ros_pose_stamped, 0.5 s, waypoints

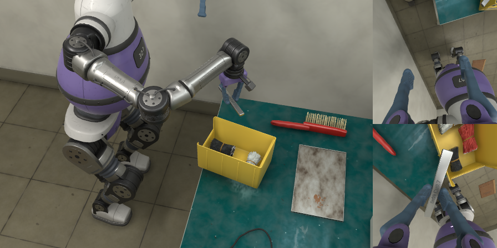R 549 -159 196, -1 0 -100, -78 -63 1, 17. L 395 111 382, 0 0 -100, 0 -100 0, 100. Camera 716 -1419 1423, -17 66 -73, 97 24 -1
right_pose: {position: {x: 0.5492, y: -0.1590, z: 0.1962}, orientation: {x: 0.902, y: -0.432, z: -0.004, w: 0.004}}
right_gripper: {position: 0.0169}
left_pose: {position: {x: 0.3948, y: 0.1107, z: 0.3819}, orientation: {x: 1.000, y: 0.000, z: 0.000, w: 0.000}}
left_gripper: {position: 0.1000}

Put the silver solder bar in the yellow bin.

right_pose: {position: {x: 0.5748, y: -0.2186, z: 0.2025}, orientation: {x: 0.965, y: -0.264, z: -0.001, w: 0.006}}
right_gripper: {position: 0.0000}
left_pose: {position: {x: 0.3948, y: 0.1107, z: 0.3818}, orientation: {x: 1.000, y: 0.000, z: 0.000, w: 0.000}}
